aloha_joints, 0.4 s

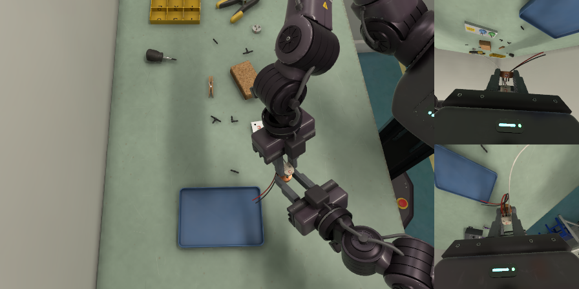R joints -10 133 22 123 -44 44 85, 425 -206 1011, 7 34 -94, -96 27 2, 21. L joints 104 20 -114 97 -2 30 87, 429 -191 971, -24 -87 -43, 96 -27 0, 28. Torso joints 624. Base. Camera 695 -147 1674, -29 -27 -92, -68 74 0
[1.815, 0.341, -1.989, 1.692, -0.041, 0.529, 1.524, 0.25, -0.177, 2.317, 0.384, 2.142, -0.765, 0.767, 1.490, 0.19, 0.624, 0.000, 0.000, 0.000]

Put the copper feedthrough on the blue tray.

[1.815, 0.341, -1.989, 1.692, -0.041, 0.529, 1.524, 0.00, -0.166, 2.314, 0.381, 2.157, -0.767, 0.745, 1.490, 0.00, 0.624, 0.000, 0.000, 0.000]
